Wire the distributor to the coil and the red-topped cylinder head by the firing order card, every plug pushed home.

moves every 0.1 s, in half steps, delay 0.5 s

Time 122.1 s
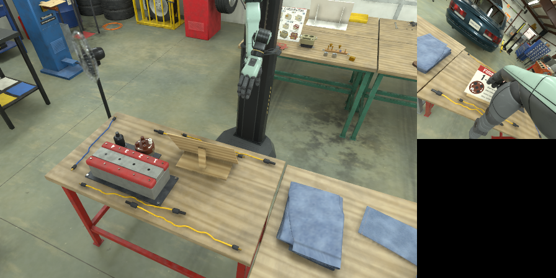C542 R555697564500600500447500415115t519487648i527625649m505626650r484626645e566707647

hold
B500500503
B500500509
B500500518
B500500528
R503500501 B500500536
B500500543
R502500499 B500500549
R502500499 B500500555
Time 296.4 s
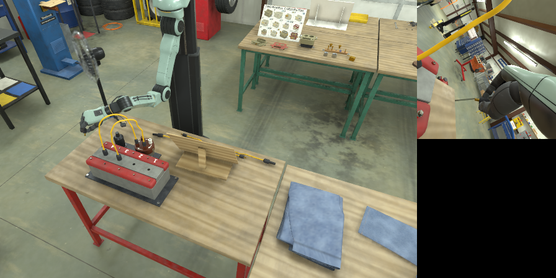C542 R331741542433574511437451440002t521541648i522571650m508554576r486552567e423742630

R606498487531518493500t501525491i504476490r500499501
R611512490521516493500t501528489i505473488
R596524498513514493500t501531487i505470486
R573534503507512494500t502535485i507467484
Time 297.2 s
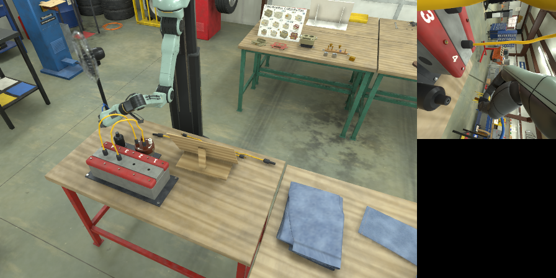C542 R358740553441561553431496428003t523540649i521570650m508555575r486552567e430739622

Rt501530487i506470486
Rt499523491i504477490m500500499r500501499
Rt499516495i503484494
Rt499515495
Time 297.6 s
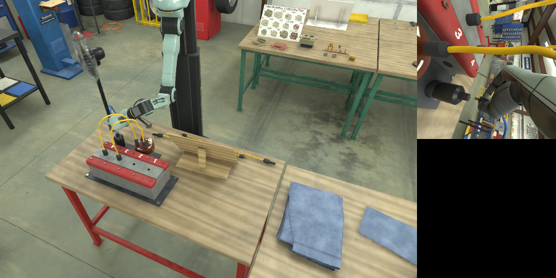C542 R367747553447561559426500433003t523540649i521570650m508555575r486552567e435739621

Rm500500501
Ri502484494r500499501
hold
hold
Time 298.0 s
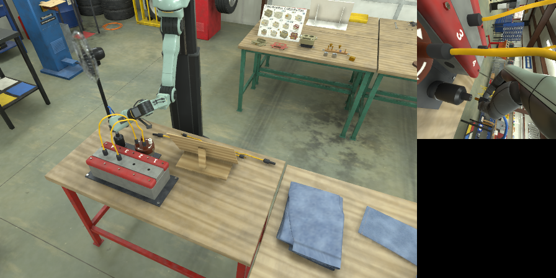C542 R368747553448562559426501433003t523540648i521570650m508555575r486552566e435739620

hold
hold
R500502500
R500506500505500503500
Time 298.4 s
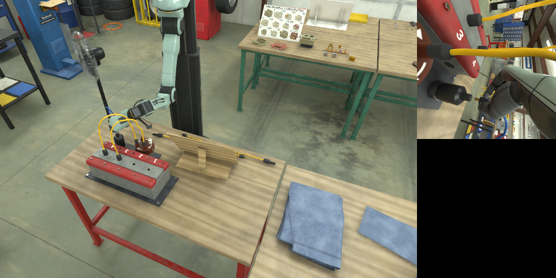C542 R368747553448562559426501433004t522540648i521571650m508555575r486552567e435739620

R502510500510500506500
R501514498510500508500
R501512498510500506500
R501508498
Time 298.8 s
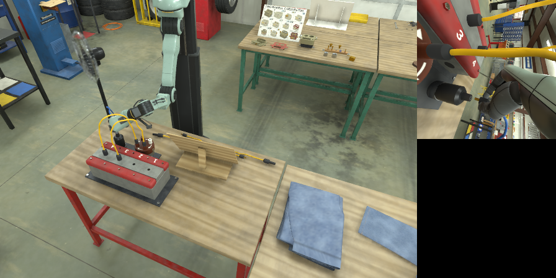C542 R368747553448562559426501433004t522540648i521571650m508555575r486552567e435739620

R500502500502500501500
hold
hold
hold
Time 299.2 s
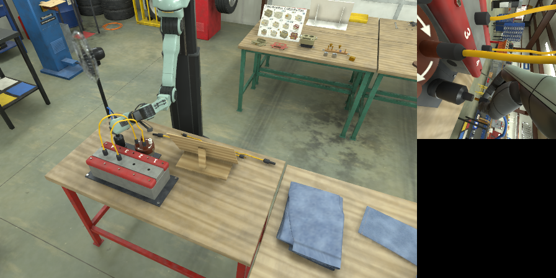C542 R368750553445556562426502433004t522540648i521571650m508555575r486552567e435739620

hold
hold
hold
hold
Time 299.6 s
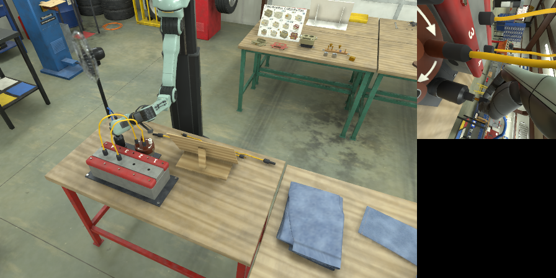C542 R368750553445554564426502433004t522540648i521571650m508555575r486552567e436739620

hold
R500502500
R500504500t499515495i503484494
R500506500
R500506500
R500508500
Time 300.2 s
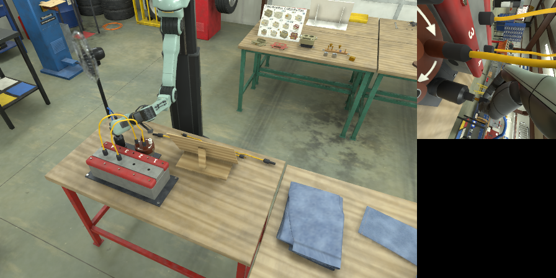C542 R368750553445554564426502433004t522540648i521571650m508555575r486552567e436739620

R500508500
Rt501517495i503482494
Rt502521494i503479492
Rt503524492i504475490
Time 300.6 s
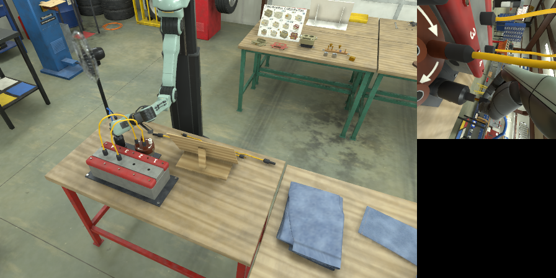C542 R368751553445554564425502433004t521539648i522570650m508555575r486552567e436739620

Rt504527490i505472488
Rt505530488i506468485
R500504502500498500500t505533486i507466483
R500500502500492500500
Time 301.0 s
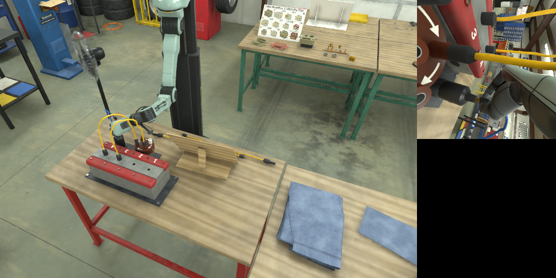C542 R368751553445554563426502433004t520540648i522571650m508555575r486552567e436739620

R500494502500486500500
R501494504500476500500
R503496505500466498500t504526490i505474488
R504498507500460500500t504521493i504479492m500500499r500501499
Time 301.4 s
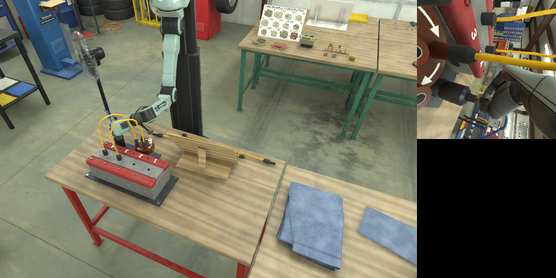C542 R368751553444554563426502433003t520541648i522571650m508555575r486552567e436739620

R504498507500456500500t504524491i504475490
R504500507500456500500t504528489i505472488m500499500r499500500
R504500507500462500500t504532487i506468485r500499501
R502500508500470500500t505534485i507467483m500500501
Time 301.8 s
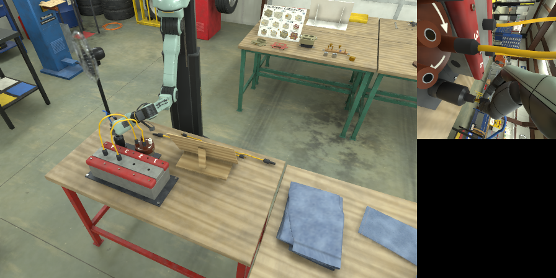C542 R368751553436554554436502423003t520541648i521570649m508555575r486552567e437742625

R501500504500478500500t504530488i506470486
R500500502t504526490i505474488r500501500
R500500500500498502500t502519494i503481493m500501499r500501499
Rt502515495i503485495m500500499
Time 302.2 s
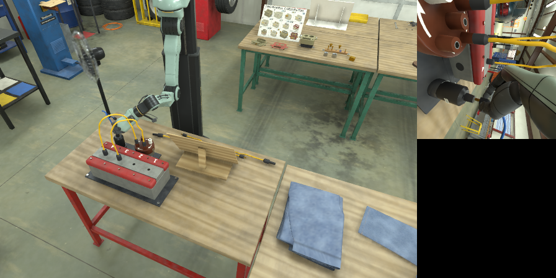C542 R368750553422555531464502407003t521540648i521570650m508554575r486552566e438749639

R500500500500500500500
Rm500500501
hold
hold
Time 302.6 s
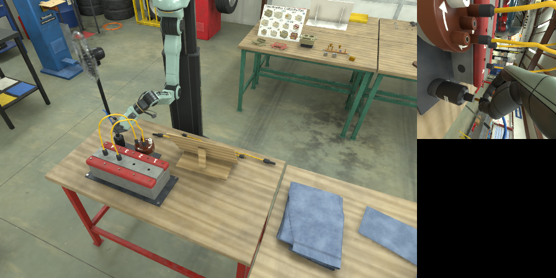C542 R368750553419555520477502403003t521540649i521570649m508554575r486552567e439751647

hold
hold
hold
R499502502
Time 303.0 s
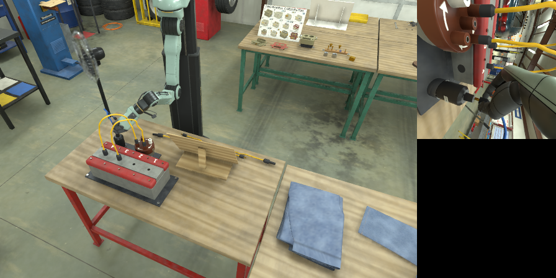C542 R368750553419554520477502403004t522539649i522570650m508555575r486552566e439752647

R497502505
R499504504
R500506502
R500508500
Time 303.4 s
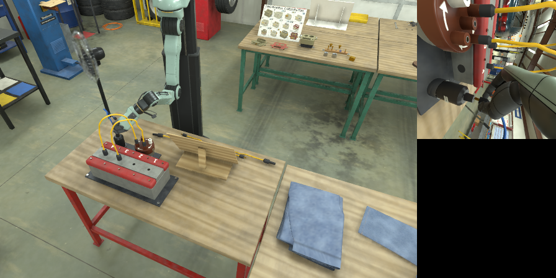C542 R368750553419554520477502403004t523540649i522571650m508555575r486552566e439752647

R500508500
R500506500
Rt501519494i503481492m500499500r500499501
Rt501522492i503477490
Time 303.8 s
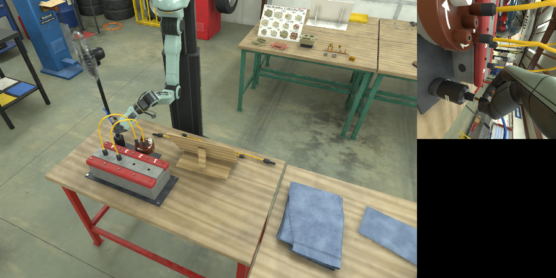C542 R368751554419554520477502403004t522540649i522571650m508555575r486552566e439752648

Rt502526491i504474489
Rt503530488i505472487
Rt504533486i506469485
Rt504534486i506467484
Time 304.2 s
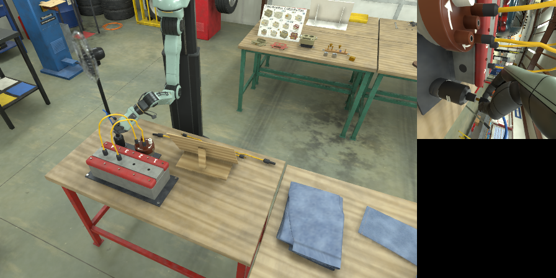C542 R368752554418554520477502403004t522540648i522571650m508555575r486552566e439752648

R500506500501500506500
R504510501504500518500
R506514501502500518500
R504516501498500511500
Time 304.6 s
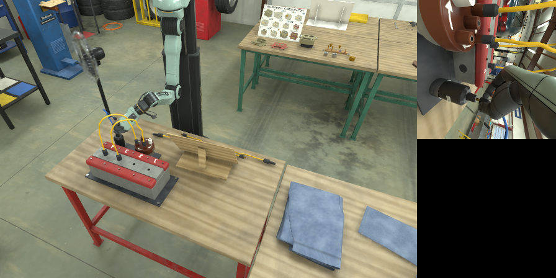C542 R368752554418554520477502403003t522540648i523570649m508554575r486551567e439752648

R500518502495500505500
R499516502494500501500
R499518502494500499500
R499520502494500501500
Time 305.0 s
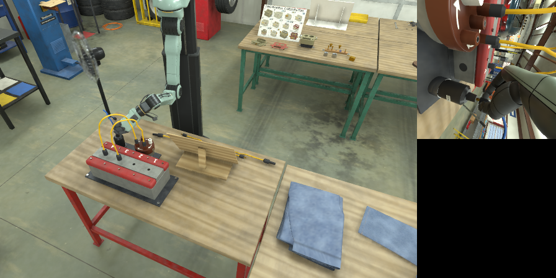C542 R369752554414548521477501403003t521540649i522569649m508554575r486551567e440752649

R497524503496500501500t508534485i506468484
R497526503
R497526503t506534485
hold
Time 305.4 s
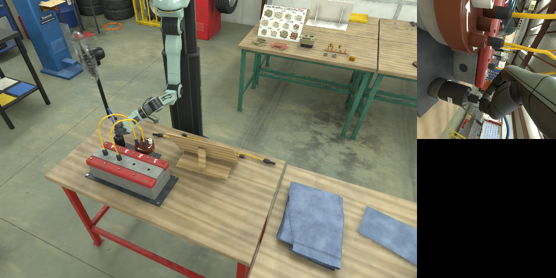C542 R369754554413545518477496403002t520540648i522569649m508554575r486551567e441753652

hold
hold
R496510501507500496500
R496502501513500495500
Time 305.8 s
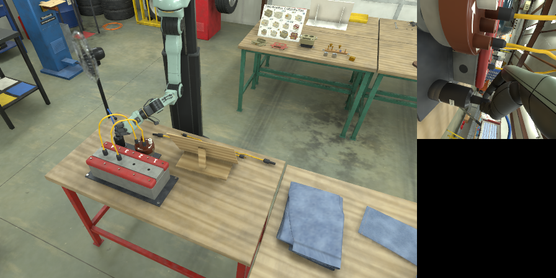C542 R370755554412544517477492403002t518541648i522570649m508554575r486551567e442754655

R496498499514500497500
R496496499512500497500
hold
hold
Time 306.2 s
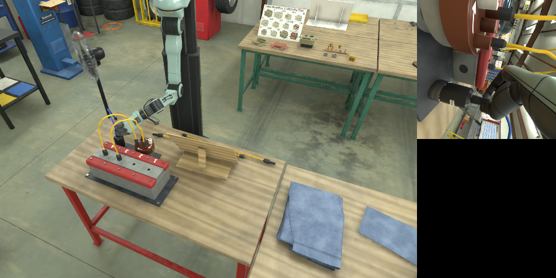C542 R370756554412545517477492403002t517541648i522570649m508554575r486551567e442754655

hold
hold
R498500500t501528489i505474488
R498502500t500511497i501490497
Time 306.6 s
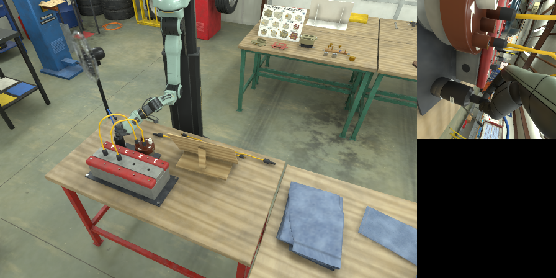C542 R369755554413545520478500403002t520540648i522569649m508554575r486551567e441753652

Rt500499500i500501500
R500500502
R504496501
R510490498t500500499i500500499
R521480495t500498500i500502500
R532470496t500493500i499507500m500500502r500499503
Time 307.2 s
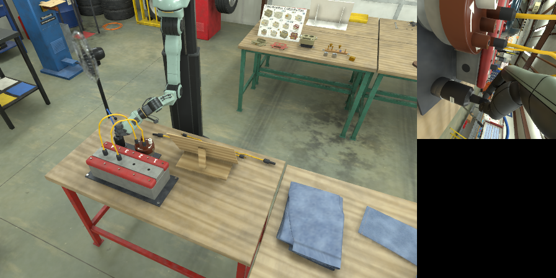C542 R369755554413545520478501403004t520539649i522570649m508554575r486551567e441753651

R538462512503494493500t500492501i499510501m500499508r500498507
R542456531505486486500t500494500m500499506r500497508
R540458563514480482500m500499509r500498508
R529466588522476480500i499502500m500500506r500499505
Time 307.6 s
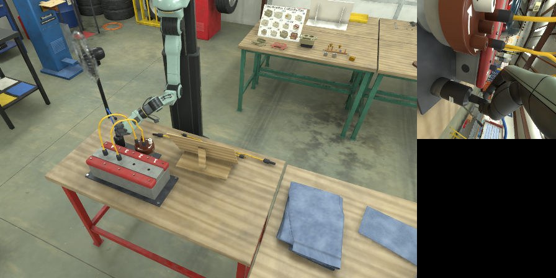C542 R371754553413545520478501403005t520538648i522571649m508554575r486551567e441753651

R504488602526476481500m500500506r500500503
R478510608529480485500r500500502
R464526607530484487500m500500502
R457534603530486489500
